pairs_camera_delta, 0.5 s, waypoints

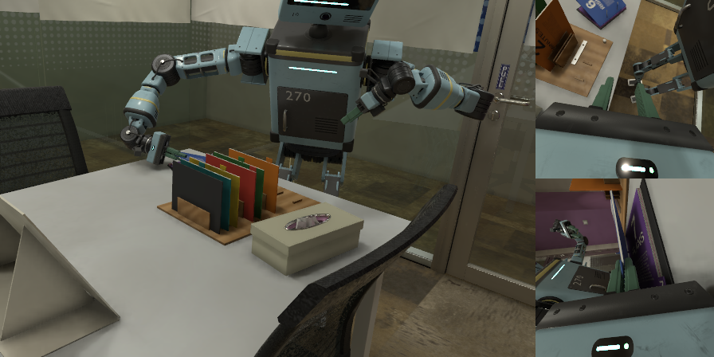R -305 -75 1673, 92 35 -17, -31 93 21, 3. L 258 -190 1495, -64 50 58, 54 -25 81, 39. Base. Camera 576, 7 -94 -34

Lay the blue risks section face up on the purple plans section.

R: position x=-4 y=-1 z=+1 rotation rx=+0.1 ry=+0.2 rz=-0.7 grip=+46 | L: position x=-1 y=+0 z=+0 | base forward=+0 left=+0 turn_left=+0.0
